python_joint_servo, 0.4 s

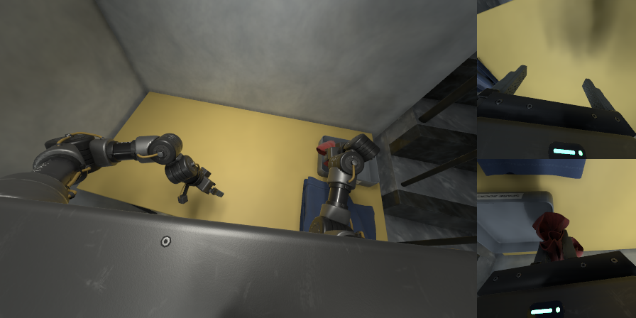R joints 14 -2 13 98 28 -91 -46, 541 -359 953, 36 1 -93, -8 100 -2, 19. L joints 48 39 -83 121 -66 -40 123, 353 150 944, 12 -29 -95, 54 82 -18, 110. Torso joints 944. Base. Camera 116 7 1622, 49 5 -87, 11 -99 0
right.servo_j([0.244, -0.029, 0.231, 1.716, 0.486, -1.590, -0.798])
right.gripper.move(0.019)
left.servo_j([0.832, 0.674, -1.457, 2.114, -1.145, -0.704, 2.148])
left.gripper.move(0.110)
torso.move(0.944)
base.move(0.000, 0.000, 0.000)

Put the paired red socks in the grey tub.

right.servo_j([0.367, 0.041, 0.360, 1.526, 0.474, -1.587, -0.796])
right.gripper.move(0.018)
